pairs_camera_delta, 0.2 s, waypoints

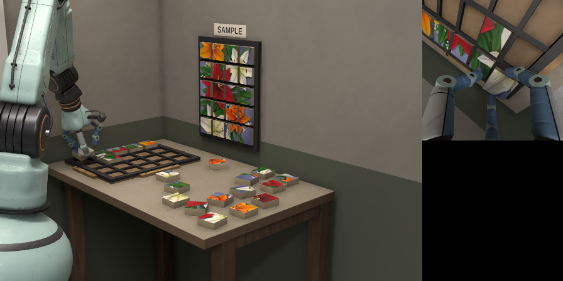R -380 21 1843, 17 80 58, -73 50 -47, 49, tips 0 -29 145, 31 15 146, -31 15 146. Base. Camera 542, -1 -97 -26

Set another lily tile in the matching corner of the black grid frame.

position x=-1 y=+9 z=+2 rotation rx=+0.0 ry=-0.1 rz=+0.0 grip=-15 thumb thumb_x=+0 thumb_y=+0 thumb_z=+0 index index_x=-8 index_y=-1 index_z=-2 middle middle_x=+8 middle_y=-1 middle_z=-2
